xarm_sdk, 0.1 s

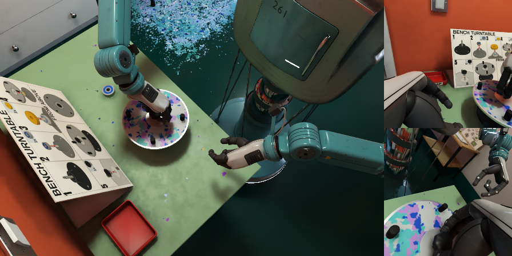R 451 -142 120, 5 -9 -99, -36 93 -10, 27, tips 16 25 124, 24 67 125, 6 66 126. L 397 61 148, 2 -71 -71, -100 -3 0, 17, tips 15 -24 124, 15 -69 125, 6 -43 74. Base. Camera 666 201 899, -31 -28 -91, -73 68 4
right.set_servo_cartesian([450.6, -142.3, 120.4, -174.1, 0.7, -158.8])
right.set_gripper_position(237)
right.move_thumb(15.6, 25.2, 123.8)
right.move_index(23.5, 67.4, 125.3)
right.move_middle(5.9, 66.5, 125.5)
left.set_servo_cartesian([397.2, 61.4, 148.4, -179.7, -45.0, -88.4])
left.set_gripper_position(153)
left.move_thumb(14.6, -24.1, 124.2)
left.move_index(15.4, -69.2, 125.2)
left.move_middle(6.4, -43.5, 74.2)
base.move(0.0, 0.0, 0.0)

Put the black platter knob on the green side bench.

right.set_servo_cartesian([449.9, -143.6, 122.5, -174.1, 0.0, -130.5])
right.set_gripper_position(106)
right.move_thumb(14.6, 41.2, 119.8)
right.move_index(22.5, 56.4, 122.3)
right.move_middle(5.7, 55.4, 121.2)
left.set_servo_cartesian([397.2, 60.9, 148.3, -179.7, -45.0, -88.5])
left.set_gripper_position(152)
left.move_thumb(14.7, -23.9, 124.3)
left.move_index(14.6, -68.9, 125.7)
left.move_middle(6.3, -43.4, 74.2)
base.move(-0.1, 0.0, 0.0)
